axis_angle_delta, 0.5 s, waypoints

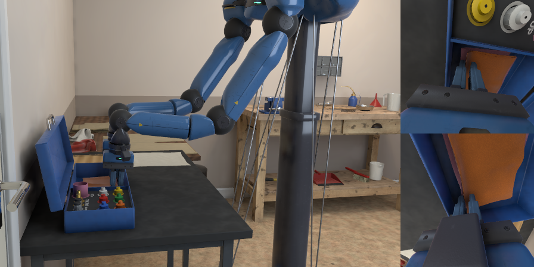R 600 -10 32, 8 0 -100, 100 1 8, 12. L 600 174 31, 8 0 -100, 100 1 8, 12. Base. Camera 642 1483 455, -23 -96 -18, -97 23 3

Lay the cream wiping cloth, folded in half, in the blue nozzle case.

right position: -0.2 -0.1 4.1; rotation: -0.02 0.01 -1.00 0.5; gripper: 2.0
left position: -0.2 -0.3 4.1; rotation: 0.33 0.94 0.03 0.3; gripper: 2.0
